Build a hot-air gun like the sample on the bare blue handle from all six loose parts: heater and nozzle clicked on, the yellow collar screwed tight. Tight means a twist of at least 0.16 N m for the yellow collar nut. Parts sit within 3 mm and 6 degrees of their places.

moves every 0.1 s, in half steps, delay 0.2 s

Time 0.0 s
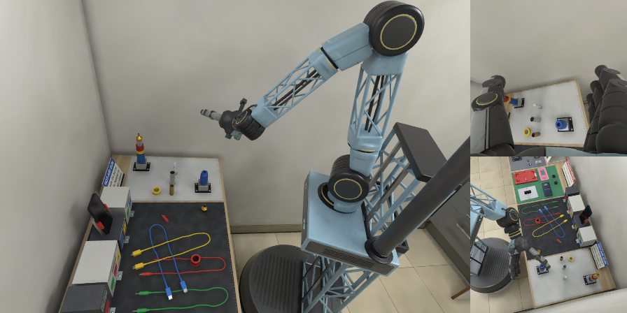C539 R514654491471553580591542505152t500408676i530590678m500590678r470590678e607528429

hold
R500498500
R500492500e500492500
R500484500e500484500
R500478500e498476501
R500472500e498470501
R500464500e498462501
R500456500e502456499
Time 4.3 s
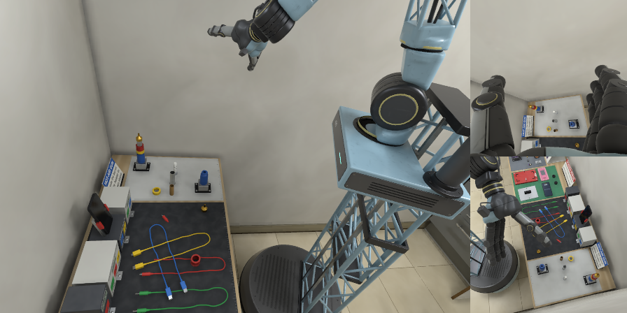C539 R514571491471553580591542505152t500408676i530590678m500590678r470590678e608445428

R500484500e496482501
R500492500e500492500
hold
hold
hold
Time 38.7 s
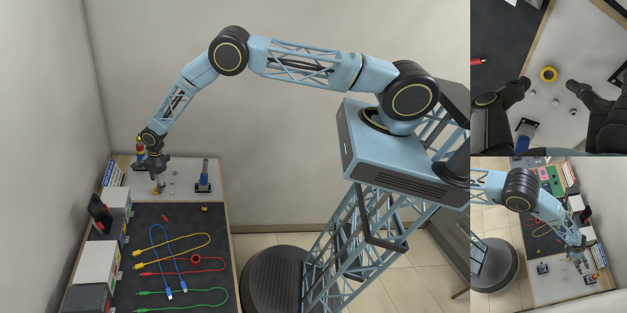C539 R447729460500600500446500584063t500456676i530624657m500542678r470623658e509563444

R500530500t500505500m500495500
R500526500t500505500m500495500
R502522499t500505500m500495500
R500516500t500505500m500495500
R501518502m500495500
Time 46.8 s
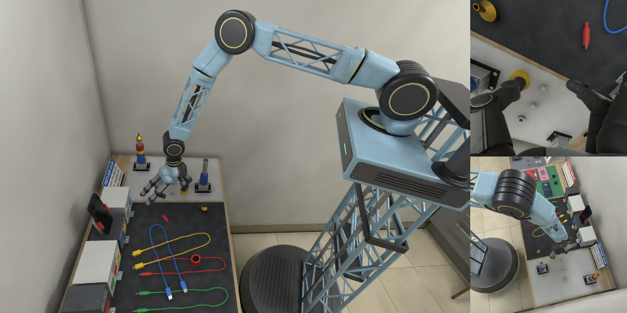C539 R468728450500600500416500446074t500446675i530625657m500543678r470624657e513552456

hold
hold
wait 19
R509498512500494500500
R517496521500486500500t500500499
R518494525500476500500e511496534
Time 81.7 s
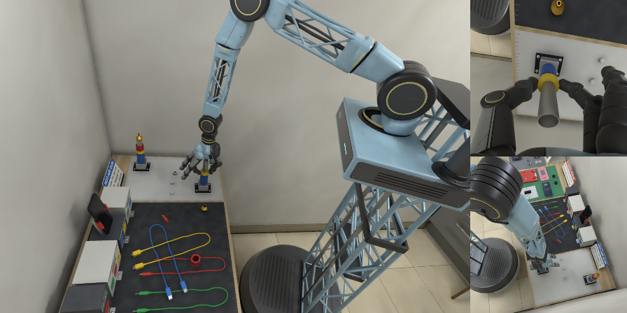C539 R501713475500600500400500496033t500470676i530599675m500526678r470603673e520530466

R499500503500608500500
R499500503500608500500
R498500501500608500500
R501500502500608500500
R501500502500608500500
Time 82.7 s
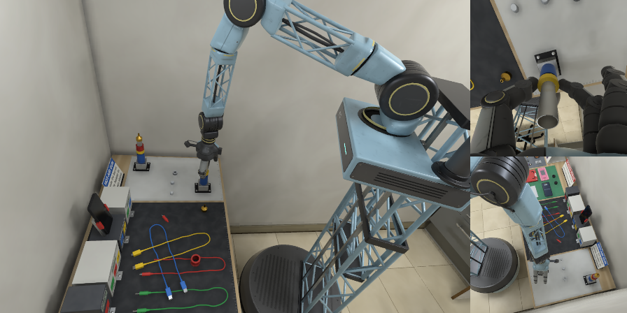C539 R501713475500600500536500593033t500470676i530599675m500526678r470603673e516531454

R502500499500604500500
R502500499500600500500
R502500499500596500500
R502500499500592500500
R502500499500590500500
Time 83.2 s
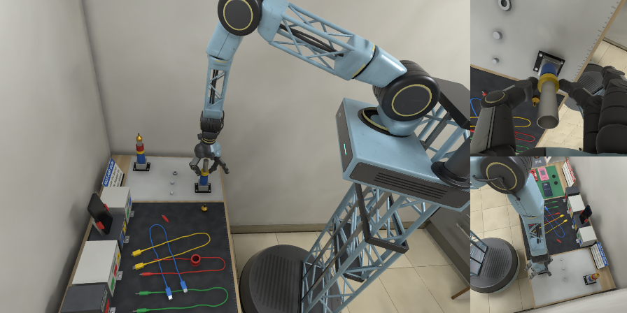C539 R501713475500600500597500526033t500470676i530599675m500527678r470603673e512534442

R502500499500588500500
R501502497499586498500e491518459
R502502499499576498500
R499500498500560500500
R501500497500536500500
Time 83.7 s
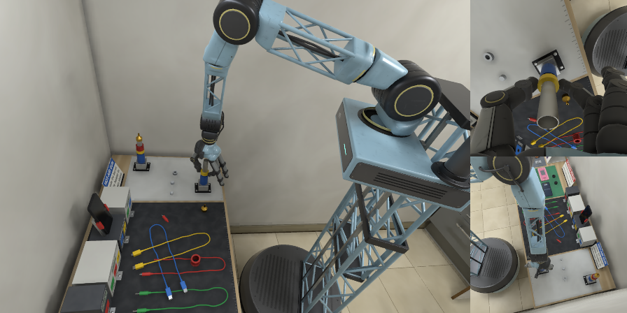C539 R501713475500600500583500444033t500470676i530599675m500526678r470603673e510537432

hold
hold
hold
Rt500508498m500488496r500499500
Rt500501500m500499500r500499500
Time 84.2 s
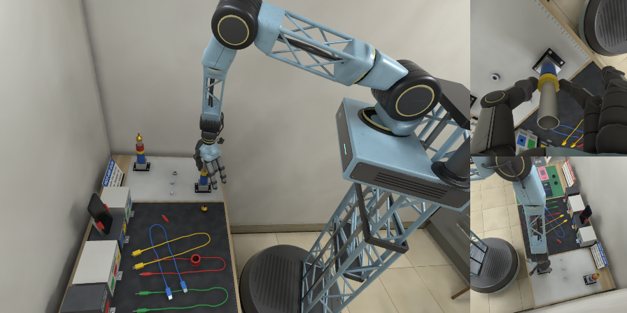C539 R501713475500600500572500431033t500470676i530599675m500526678r470602673e510537431

Rt500499500m500501500r500501500
hold
R500502500t500500499m500501500
Rt500500499m500501500
R500500500t500496500m500505500
Rt500493500i500512493m500507500r500510493
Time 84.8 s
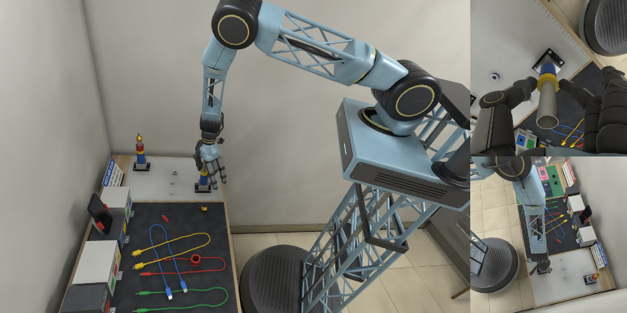C539 R501713475500600500573500431037t500468676i530599675m500528678r470603673e510538431

Ri500515491r500511492
Rt500497500i500514491
R500500500500490500500i500509493r500511491
R500500500500470500500t500501500i500506495r500511491e501498502
R501500502500446500500i500505496r500509492
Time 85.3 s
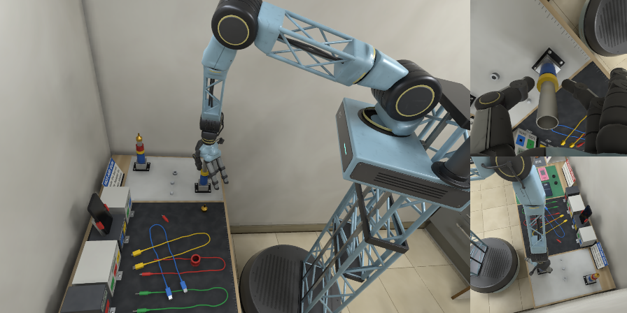C539 R501713475500600500573500432050t500462676i530615666m500535678r470613666e510537432

R501500502500428500500i500506495r500505496
R501498502501416502500r500503498e505486526
R500498500501412502500i500505496e506486528
R500500500500410500500i500505496
R500502500500408500500i500505496
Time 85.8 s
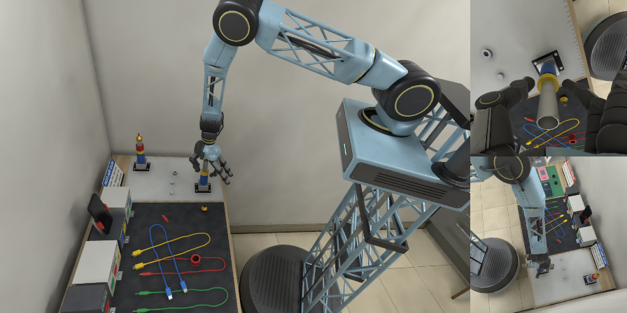C539 R501713475500600500600500491049t500463676i530619662m500535678r470625656e511535437

R501500502500404500500i500503497
R501498502500400500500
R500498500500394500500
R498500501500392500500
R499500503500392500500
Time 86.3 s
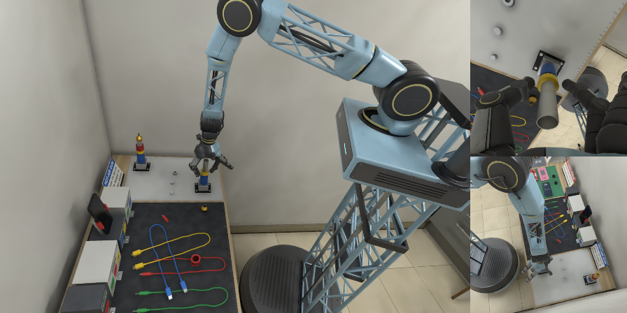C539 R501713475500600500577500564049t500463676i530624657m500535678r470625657e514532448

R500500500500392500500
R499500498500390500500
R500500500500390500500
R498500501500392500500
R500498500500392500500
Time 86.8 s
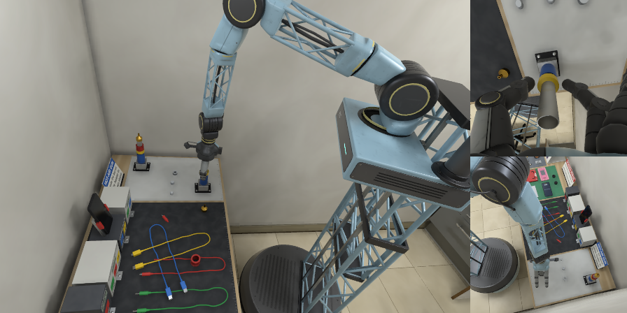C539 R501713475500600500488500599049t500463676i530624657m500535678r470625657e517531458

R499498498500392500500
R500500500500392500500
R500500500500392500500
R500500500500392500500
R502500499500392500500
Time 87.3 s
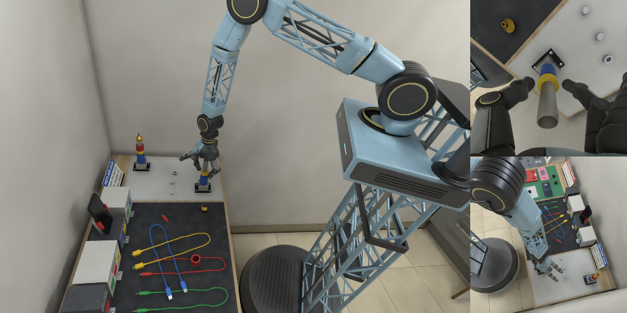C539 R500713475500600500406500535049t500463676i530624657m500535678r470625657e520531464

R501500497500392500500
R502500499500392500500
R500498500500392500500
R500500500502392499500
R500500500502392499500
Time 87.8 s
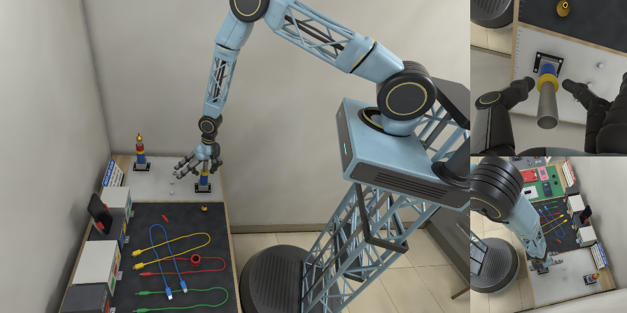C539 R501713474500600500414500449049t500463676i530624657m500535678r470625657e522530469

R501500497500392500500
R502500499500392500500
R503500501500390500500
R500500500500390500500
R501500502500392500500
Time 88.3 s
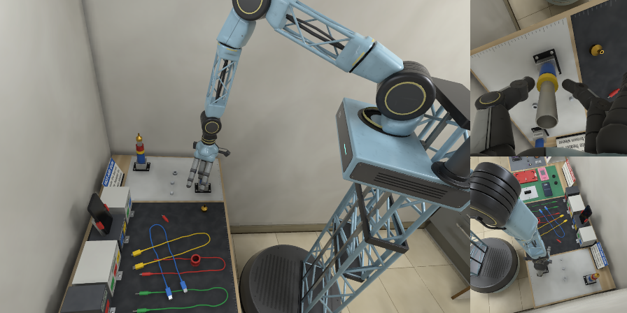C539 R501713474500600500506500400049t500463676i530624657m500535678r470625657e524531474

R503500501500392500500
R503500501500392500500e520502537
R501500502501394502500
R500500500501398502500
R500500500500400500500
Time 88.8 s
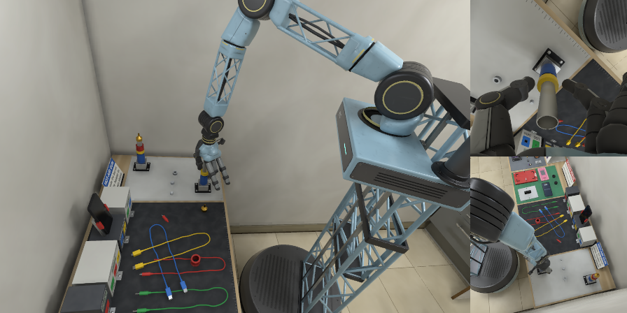C539 R501713475500600500581500442049t500463676i530624657m500535678r470625657e529532484

R501500502500404500500
R501498504500408500500
R500498500500420500500
R500500500500436500500
R500502500500460500500
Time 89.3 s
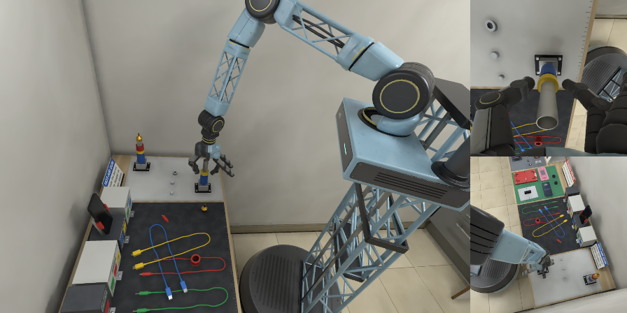C539 R501713475500600500597500525049t500463676i530624657m500535678r470625657e536535495

hold
hold
R500498500501500502500
Rt500504500m500496500
Rm500495500
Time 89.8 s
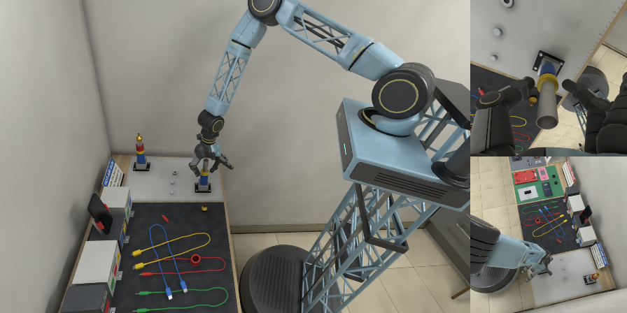C539 R501713475500600500588500548049t500463676i530624657m500535678r470625657e537536496

Rt500504500m500495500
Rt500504500m500495500
Rt500504500m500495500
Rt500504500m500495500
Rt500499500m500495500
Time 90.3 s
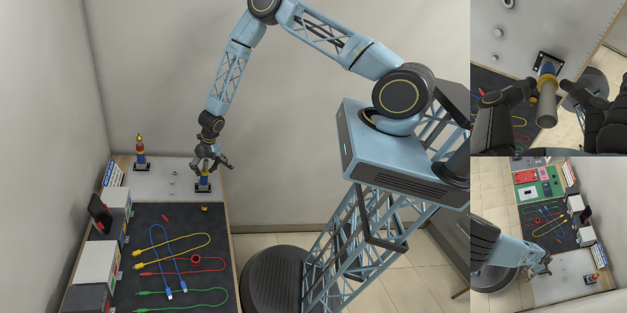C539 R501713475500600500588500548038t500467676i530624657m500529678r470625657e537536496

Rt500506499i500499501m500491498r500499501
Rt500516495i500493506m500477491r500496504
Rt500526491m500464483r500492507
R499500498500516500500t500526490i500492506m500463482r500491507
R500500500500538500500t500527490i500492506m500462482r500492507
R502500499499562498500i500492506r500492506
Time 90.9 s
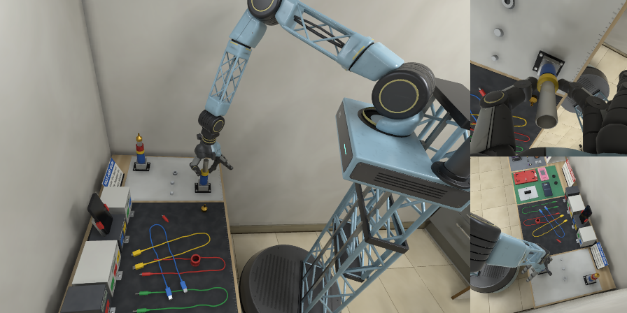C539 R501713475500600500588500547031t500470675i530619662m500525677r470619662e536536496

R501500497497578499500i500492505r500492505e489492483
R501500497498586501500i500492505r500492505
R501500497500592500500i500492505r500494504
R501500497500596500500i500492505r500493504
R501500497500600500500i500492504r500495503
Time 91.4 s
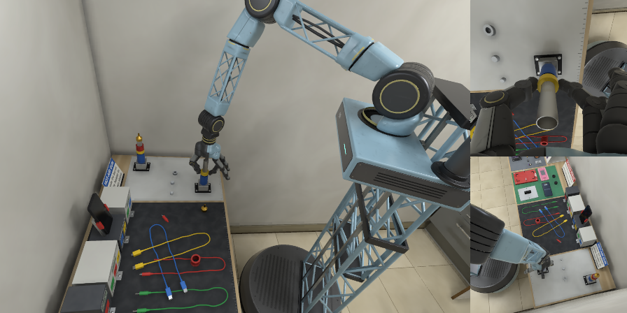C539 R501713475500600499599500486031t500470675i530606670m500525677r470607671e532533489

R501500497500606500500
R501500497499610498500i500496502r500498501
R499500498499610498500i500497501
R499500498500610500500
R499500498500610500500
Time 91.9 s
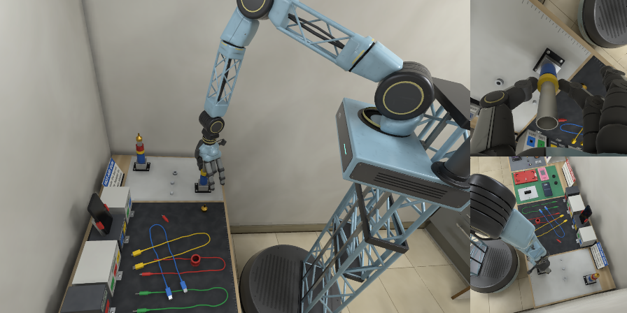C539 R501713475500600500547500412031t500470675i530597675m500525677r470601674e526531477

R499500498500610500500r500499500
R499500498500610500500
R499500498500610500500r500498501
R499500498498608501500r500497501
R497500499498608501500
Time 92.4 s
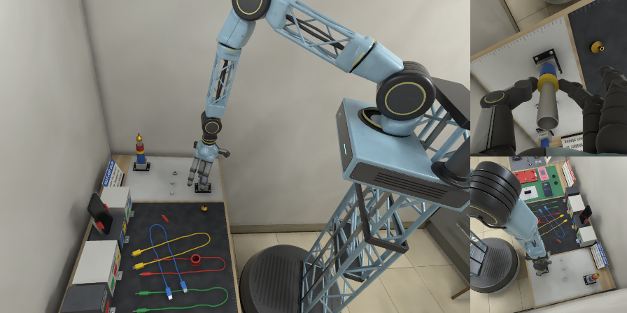C539 R501713474500600501451500413031t500471675i530595676m500525677r470599675e522531469

R498500501497610499500
R498500501499610498500r500498501
R498500501500610500500
R500500500500610500500
R500500500500610500500
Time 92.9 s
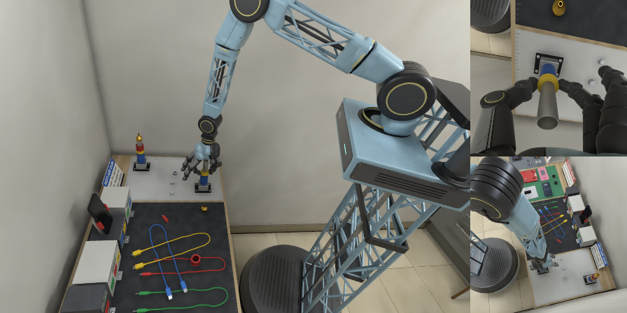C539 R501714475501600500400501494031t500471675i530595676m500525677r470595676e520531466

R498500501500608500500
R500500500500608500500
R501500502500610500500
R501500502500610500500
R500500500500610500500
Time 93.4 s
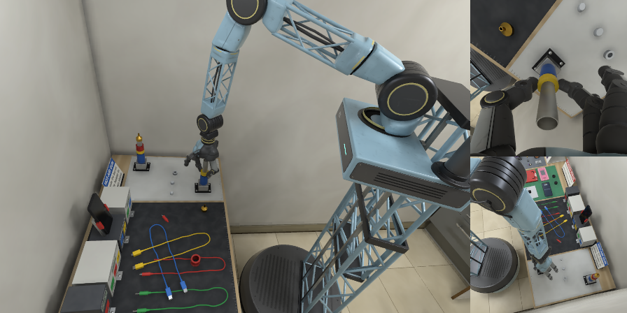C539 R501714475501600500440500580031t500471675i530595676m500525677r470594677e518531461

R500500500500610500500
R500500500500610500500
R502500499500606500500
R502500499500588500500
R500500500500566500500
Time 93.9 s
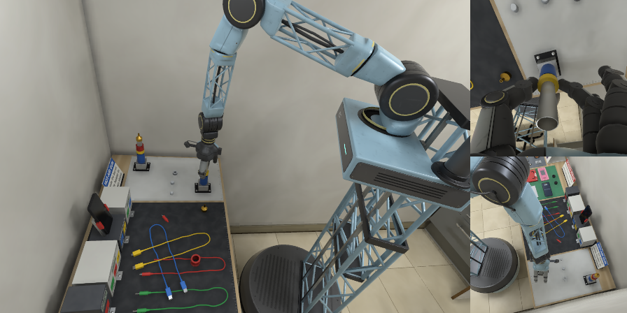C539 R501714475501600500535500593031t500471675i530595676m500525677r470594677e516532454

R500500500500538500500
hold
hold
R500500500500516500500
R500500500500536500500
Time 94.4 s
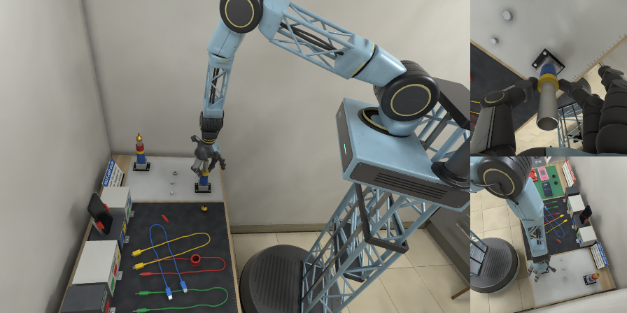C539 R501714475500600500570500572031t500471675i530595676m500525677r470594677e515533450

R500500500500544500500
R500500500500542500500
R500500500500528500500
hold
hold
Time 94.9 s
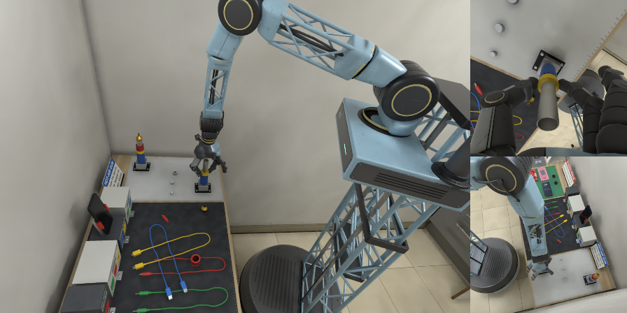C539 R501714475500600500587500549031t500471675i530595676m500525678r470594677e513533446

hold
R503500497500514500500
R503500497500530500500
R502500495500536500500
R503500492498534501500
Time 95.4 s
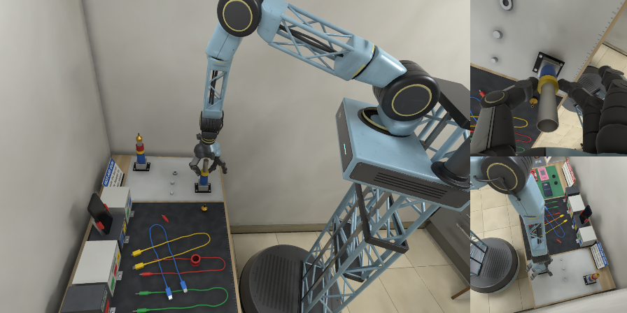C539 R500714476500600500592500538030t500471675i530595676m500525677r470594677e513534444

R503500492498524501500
hold
hold
R502500493500502500500t500529488m500456477
R503500492500506500500t500532486m500452474
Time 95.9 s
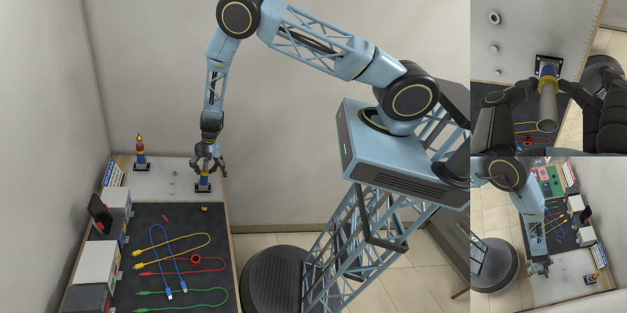C539 R501714476500600500597500522031t500471675i530595676m500525678r470594677e512534443

R503500490500514500500t500533486m500452473
R503500490498520501500t500533485
R503500492498526501500m500451473
R502500493498530501500e495508481
R502500495499530498500
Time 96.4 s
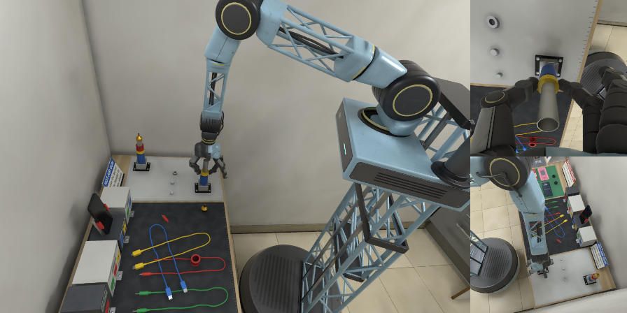C539 R501714475500600500599500512031t500471675i530595676m500525677r470594677e512534441

R502500495500526500500
R501500491498516501500
R501500491498508501500
hold
hold
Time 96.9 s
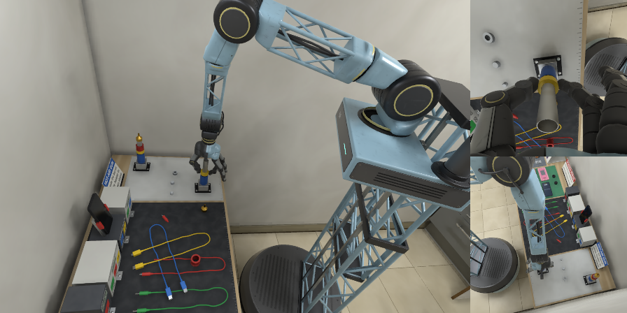C539 R501714476500600500600500494030t500472675i530595676m500525677r470594677e511536437

Rt500525490m500462482
R500498489t500509498m500486496
Rt500499500m500500501
Rm500500499
Rt500500499m500500499
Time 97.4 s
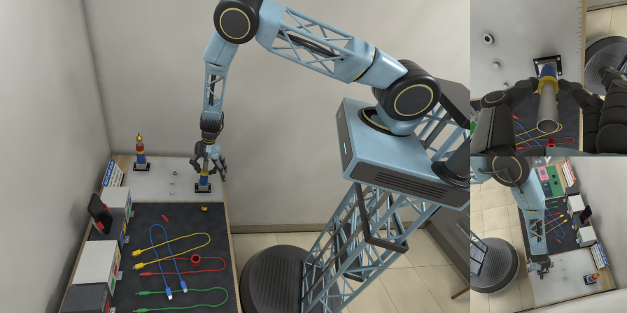C539 R501713476500600501600500493032t500471675i530595676m500526678r470594677e511536437

R501498491t500500499m500499499
R501492480499496498500t500498500m500501500
R500486461501492497500t500494500i500510495m500507500r500510495
R501486435507484497500t500489500i500519489m500511500r500517491
R500490416516476496500t500488501i500520488m500512500r500517490
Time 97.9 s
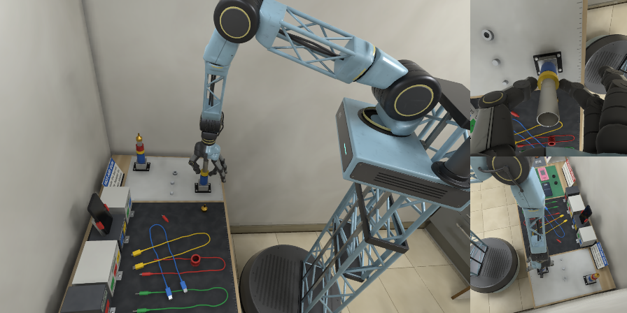C539 R501712471501600500600499495040t500467675i530597675m500530678r470596676e511534433

R501496412522470496500t500492501i500518488r500516489
R502500416525470497500t500497500i500511492r500514489
R503502424527470498500t500499500i500507494r500511491
R504504430525468499500
R504506430525468499500i500503498
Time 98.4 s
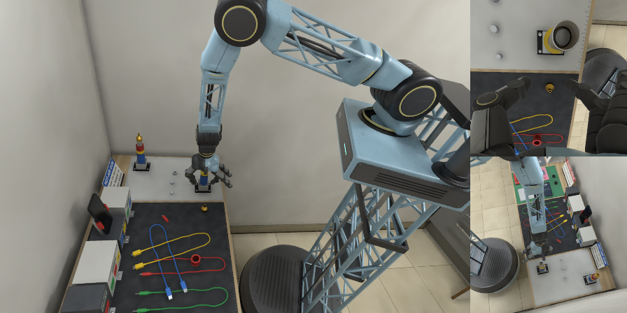C539 R501711452501599516599496516061t500457676i530621660m500541678r470620661e511531410

R504506432524468502500r500502499e511512417
R504508419523468504500e511514427
R505510406522468507500e513516427
R507512399521468509500e518524412
R506514397518466513500e525530401
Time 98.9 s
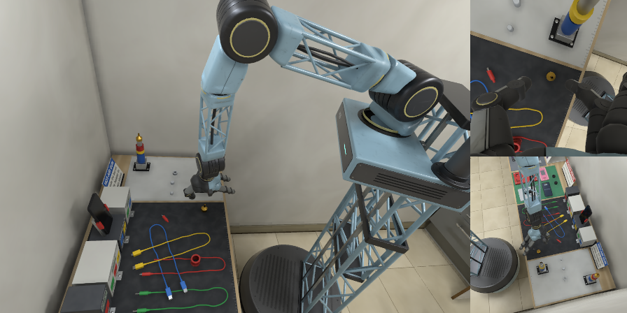C539 R502712434493593536590491543061t500457676i530625657m500541678r470625657e514534390

R507516399516466515500e528536399
R507516401516466515500
R508518403515468518500
R509522400512468519500
R509524400510468522500
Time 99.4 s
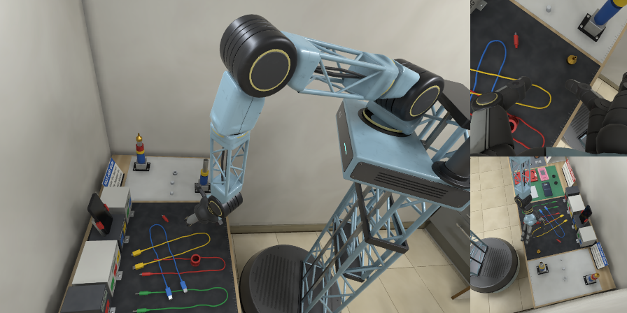C539 R503716408470584545574491566061t500457676i530625657m500541678r470625657e522543364

R508526403508470522500e551558408
R508528409506474521500e552560416
R506528421503480518500e542552437
R503526441498488511500e526542460
R502524459496492506500
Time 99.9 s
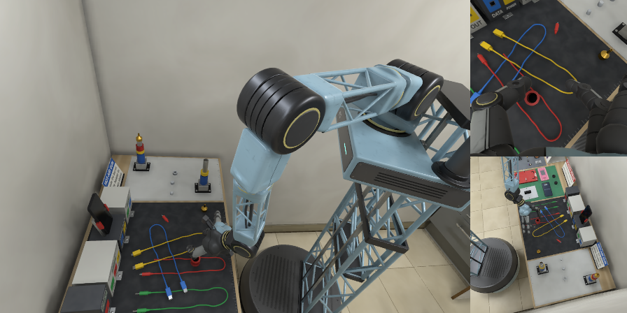C539 R504722383445573540556497583061t500457676i530625657m500541678r470625657e533558343

R500516478
hold
R500500500
hold
R501502502t500502500m500498500
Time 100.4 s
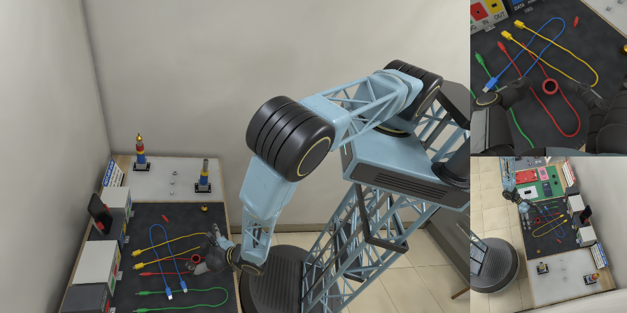C539 R504726376440572536552500585061t500457676i530625657m500541678r470625657e535562340

R500512504t500505500m500495500
R498524507
R498532507t500505500m500495500
R500532506t500505500m500495500
R501526504t500505500m500495500
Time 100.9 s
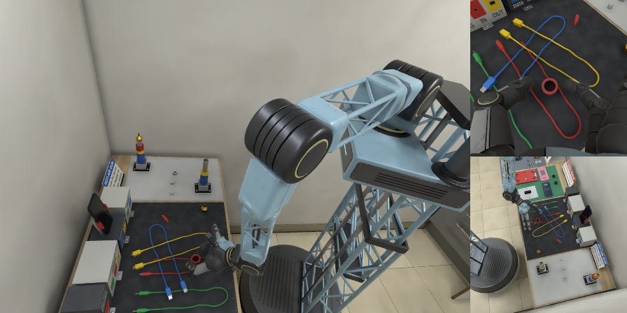C539 R504729376440572536552500585054t500460676i530625657m500537678r470625657e535566341

R501522504t500505500m500495500
R501516502t500505500m500495500
R498512501t500505500m500495500
R500506500t500505500m500495500
Rt500505500m500495500
